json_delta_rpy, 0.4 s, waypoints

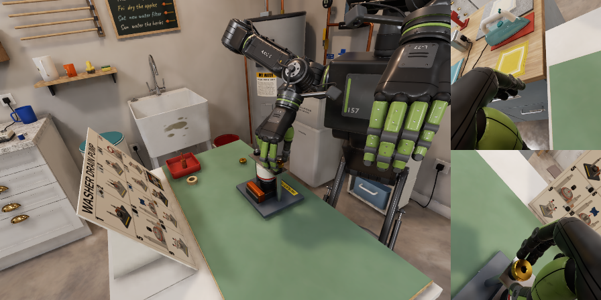R 458 -124 157, 0 1 -100, 99 -14 -1, 30, tips 15 24 124, 23 70 125, 6 70 125, -10 40 63, -21 39 59. L 526 95 304, 0 0 -100, -100 0 0, 96, tips 15 12 123, 21 -106 124, 4 -106 125, -13 -107 122, -28 -104 102. Base. Camera 911 131 496, -62 -61 -49, -64 76 -12

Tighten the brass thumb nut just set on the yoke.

{"right": {"position": {"x": 1.0, "y": -1.6, "z": 1.1}, "rotation": {"roll": -0.2, "pitch": -1.1, "yaw": 42.1}, "thumb": {"thumb_x": -0.3, "thumb_y": -0.6, "thumb_z": 0.4}, "index": {"index_x": 0.0, "index_y": -0.1, "index_z": 0.0}, "middle": {"middle_x": 0.0, "middle_y": 0.4, "middle_z": 0.1}, "ring": {"ring_x": 0.0, "ring_y": 0.0, "ring_z": 2.6}, "little": {"little_x": 0.3, "little_y": 0.0, "little_z": 0.4}}, "left": {"position": {"x": 0.0, "y": -0.8, "z": 0.4}, "rotation": {"roll": 0.1, "pitch": 0.0, "yaw": 0.0}}, "base": {"forward": -0.1, "left": 0.1, "turn_left": 0.0}}
